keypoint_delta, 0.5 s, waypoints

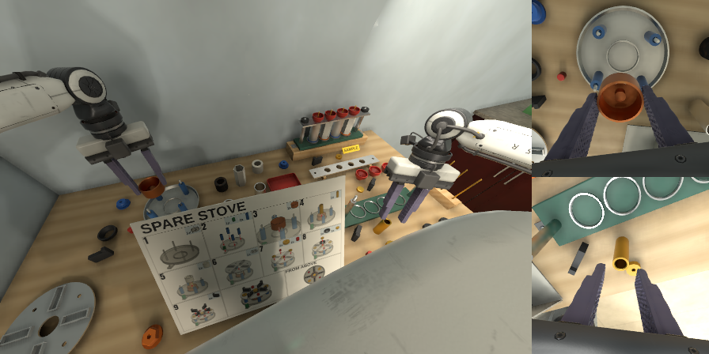R 361 450 250, -7 95 -30, 98 0 -22, 40. L -328 391 315, 6 99 -9, 85 0 53, 57. Base. Head -24 49. Camera 1368, 0 75 66, 100 0 0

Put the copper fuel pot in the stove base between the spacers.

R500500500500499500500500500 L499583522490500497507500508 B500500500
